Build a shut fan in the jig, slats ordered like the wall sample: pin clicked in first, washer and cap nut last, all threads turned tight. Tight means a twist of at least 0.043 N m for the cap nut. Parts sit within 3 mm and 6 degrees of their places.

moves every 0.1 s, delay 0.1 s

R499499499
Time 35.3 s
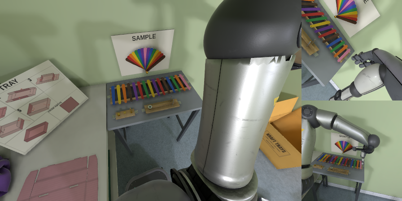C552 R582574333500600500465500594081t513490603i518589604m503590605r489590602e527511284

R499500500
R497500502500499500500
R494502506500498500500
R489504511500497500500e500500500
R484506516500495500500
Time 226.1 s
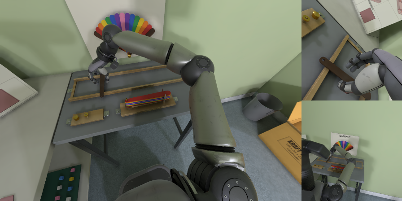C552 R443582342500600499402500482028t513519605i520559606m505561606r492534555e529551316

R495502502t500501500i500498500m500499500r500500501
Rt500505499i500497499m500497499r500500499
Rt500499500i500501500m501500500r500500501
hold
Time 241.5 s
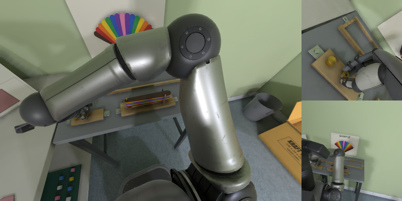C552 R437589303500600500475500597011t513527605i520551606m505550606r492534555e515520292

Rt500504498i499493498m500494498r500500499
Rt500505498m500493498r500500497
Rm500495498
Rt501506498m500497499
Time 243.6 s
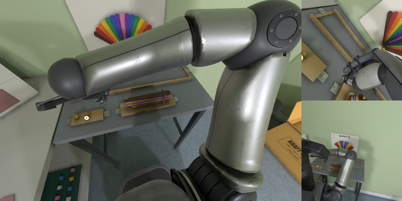C552 R458574308500600500475500597001t513532604i520546605m505545604r492534555e539517293

Rt499470502i498530502m499488473
Rt500465499i496532498m499492467
Rt500474498i496525496m501499474
Rt500485497i495514496
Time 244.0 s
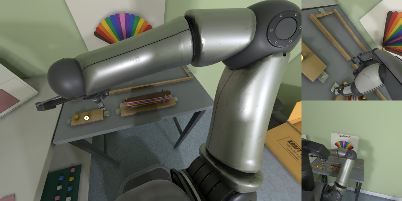C552 R458574308500600500475500597042t512501606i517579607m504533573r492534555e539517293

Rt500492498
Rm500501497
Rm500502497
R499500499501499500500t500506501i499494501
R497501497503494498500t500511498i499485494
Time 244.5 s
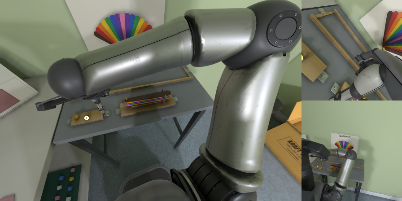C552 R458574308500600500475500597059t512490603i513588604m505536563r492534555e539517293

R494502495507487496500t500514492i500483489
R489505492512478494500t500513487i501488487
R486507490515472492500t500510489i501491493
R485508489517468490500t501511493i501490497e493499499
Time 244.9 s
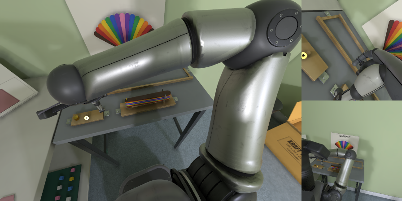C552 R456575307504599510458493591033t513508595i513569593m505537562r492534555e537516292

R485508488518467490500t501510498i501489500e493500501
R485509488519466490500t501511499i500495500e494501501
R485510488519466490500t500505500i500499500e495501501
R486510489518466490500t499499499i500498499m500500499r500500499
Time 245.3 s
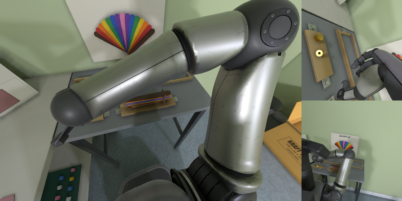C552 R451578304507595531429483568017t514518591i514559592m505537562r492534555e535516292

R486510489518467490500t500496500i501497500m501500500r500500501
R486510489518467490500t500501500i500498500m500500501r500500501
R486511489518467490500t501503500m500500501
R487512489518466490500t501504500
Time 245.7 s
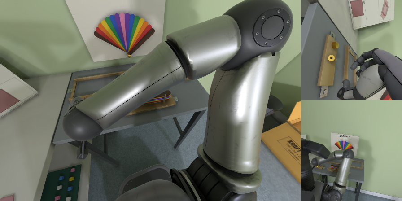C552 R446581301501585553407482531016t514518591i514557592m506537562r492534556e533516292

R487512490518467490500t500501499i500497499m500500499r500500499
R488512491517469491500t500501500i500499500m500500499
R489512492515472492500t500501499i500498499
R492511493511479494500t500501500i500501500
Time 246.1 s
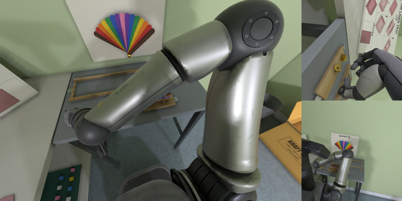C552 R441584298486572568401492489012t514522590i515555591m505537562r492534555e532517293

R495510495507485496500m500500501
hold
hold
hold
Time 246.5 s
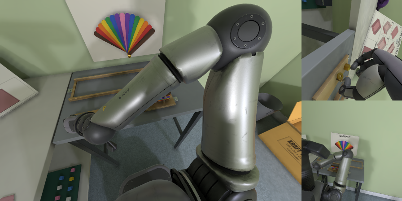C552 R439588297476566571405500468011t514523590i515556591m505537563r492534555e531518295

R499500500
R497504504
R495508508
R495510510
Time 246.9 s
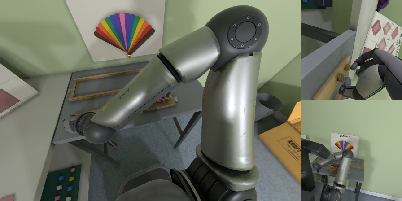C552 R438589298475566571405500468011t514523590i515556591m505537563r492534555e530519296

R496509509
R497507507
R498505505
R499503503
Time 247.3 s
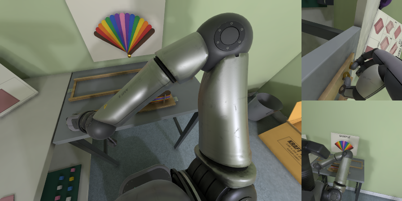C552 R437592300475566571405500468011t514523590i515556591m505537563r492534555e529521298

R499502502t500504500i500496500
hold
Rt500504500i500496500
Ri500496500
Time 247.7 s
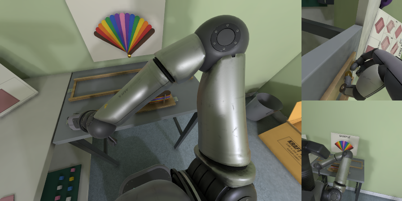C552 R437592301475566571405500468006t514526590i515553591m505537563r492534555e529522299

Rt500502500i500496500
hold
Rt500498500i500499500
Rt501501499i501497499m500500498r500500499
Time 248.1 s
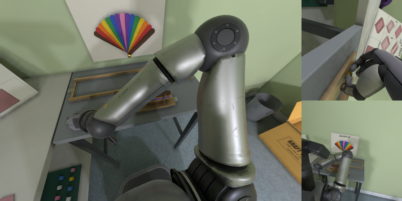C552 R437592301475566571405500468004t514527591i515550592m505537563r492534555e529522299

Rm500500497r500500497
Rt501503499i501497499
Ri500497499m500500497r500500498
Rr500500498
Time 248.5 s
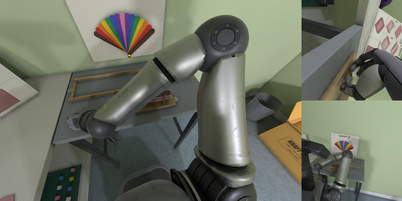C552 R437592301475566571405500468004t515526590i516549592m505537560r492534552e529522299

Rm500500497
Rt500504499r500501498
hold
R500498499
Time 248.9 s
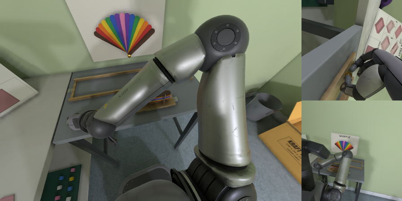C552 R437592301475566571405500468004t515526591i515549592m505537557r492534550e529522299

R500497498
R501494497
R502491496
R504483497498504501500
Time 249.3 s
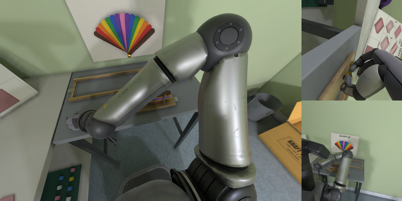C552 R437591300475566571405500468004t514527591i515549592m505537556r492535550e530521298

R507476500496509502500
R515471505491518505500
R522471509486526508500
R527475511483531509500e525494492
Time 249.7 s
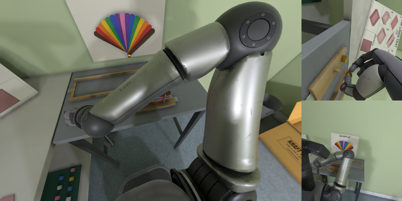C552 R442582302484571568401493485004t514527591i515549592m505537556r492535550e536516293

R529480512482534510500
R530484512481534510500
R530486512481535510500
R530488512481535510500
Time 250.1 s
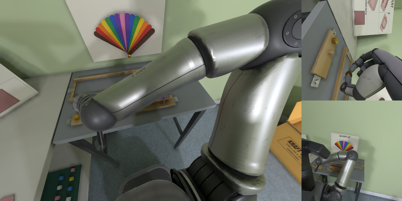C552 R452577305498583556404483523004t514527591i515549592m505537556r492535550e542515292

R530490513482535510500
R530492514482535510500
R531493514482534510500e519504499
R531494513481534510500e520506501
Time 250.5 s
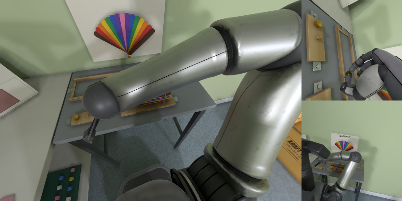C552 R462574309507594534425482563004t514527591i515549592m505537556r492535550e549515289

R531496513481534509500e520507501
R530498512483532509500e518506500
R527500511485529508500e516506500
R521502508488523506500e513505501
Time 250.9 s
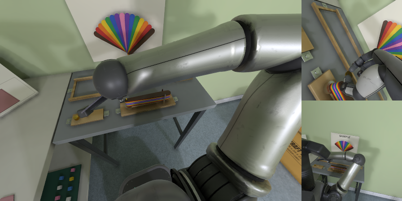C552 R474573313503600508461494592004t514527591i515549592m505537556r492535550e557518290

R514503506492516504500
R507503503496509502500
hold
hold
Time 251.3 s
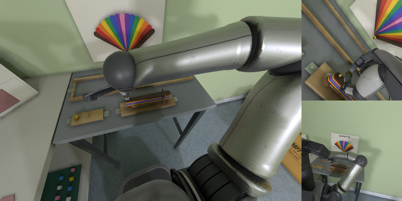C552 R478574315500600500475500597004t514527591i515549592m505537556r492535550e559519290

hold
hold
hold
R498499499
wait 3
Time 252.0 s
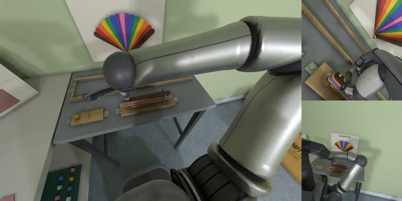C552 R478574315500600500475500597004t514527591i515549592m505537556r492535550e559519290

hold
R497505500497500503500
R495510500494500505500
R496512500
R498510500
